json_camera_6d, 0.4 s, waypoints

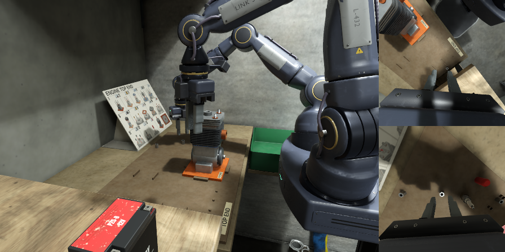R -30 26 1112, 1 95 31, 92 -13 37, 30. L 13 1 608, 1 95 32, 45 28 -85, 26. Base. Camera 1242, -1 -95 -31
{"right": {"position": [-0.030, 0.026, 1.112], "rotation": [-0.393, -0.281, 0.876, 0.920, -0.132, 0.370], "gripper": 0.030}, "left": {"position": [0.013, 0.001, 0.608], "rotation": [0.892, -0.149, 0.427, 0.453, 0.279, -0.847], "gripper": 0.026}, "base": [0.000, 0.000, 0.000]}

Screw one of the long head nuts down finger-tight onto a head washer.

{"right": {"position": [-0.029, 0.067, 1.126], "rotation": [-0.385, -0.282, 0.879, 0.923, -0.130, 0.362], "gripper": 0.030}, "left": {"position": [0.012, 0.001, 0.608], "rotation": [0.892, -0.150, 0.427, 0.453, 0.279, -0.847], "gripper": 0.026}, "base": [0.000, 0.000, 0.000]}
